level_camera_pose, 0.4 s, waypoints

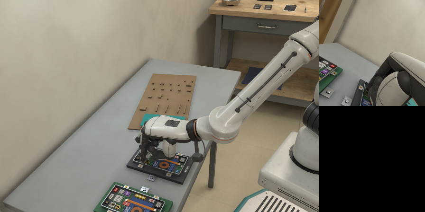R -85 671 680, -46 88 9, -80 -45 40, 0, tips 30 63 114, 24 69 177, 9 62 105, -14 57 94, -32 55 85. Base. Camera 706, -3 57 82, 100 5 0
R479668420454588509420455540000t500500500i500500500m500500500r500500500l500500500 B500500500

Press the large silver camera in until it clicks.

R479668420456589509419456539000t501500500i501498499
